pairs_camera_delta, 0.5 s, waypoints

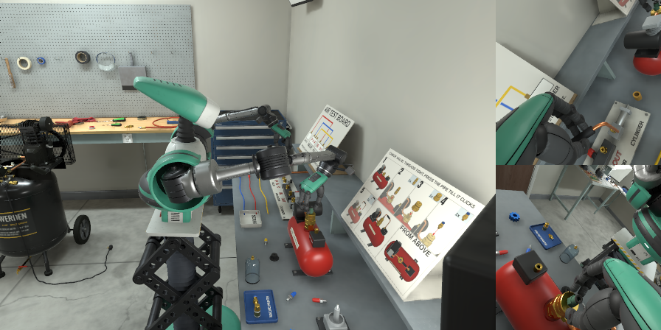R 238 163 1190, 0 93 36, -90 16 -41, 24, tips 15 28 125, 24 66 125, 7 66 125, -10 40 66, -22 39 59. L 169 -67 1568, 1 93 37, -89 -16 42, 8, tips 16 -34 124, 24 -58 126, 6 -58 125, -10 -43 56, -22 -42 51. Base. Camera 818, 0 -93 -37

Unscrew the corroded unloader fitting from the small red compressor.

R: position x=+0 y=+1 z=-1 rotation rx=-0.2 ry=+47.8 rz=+19.2 grip=-15 thumb thumb_x=+0 thumb_y=+9 thumb_z=+0 index index_x=+0 index_y=-7 index_z=+0 middle middle_x=+0 middle_y=-8 middle_z=+0 ring ring_x=+0 ring_y=+0 ring_z=+0 little little_x=+0 little_y=+0 little_z=+0 | L: position x=+0 y=+0 z=+0 grip=-8 thumb thumb_x=+2 thumb_y=-13 thumb_z=-4 index index_x=-1 index_y=+7 index_z=-3 middle middle_x=-1 middle_y=+5 middle_z=-2 ring ring_x=+0 ring_y=+0 ring_z=+0 little little_x=+0 little_y=+0 little_z=+0 | base forward=+0 left=+0 turn_left=+0.0
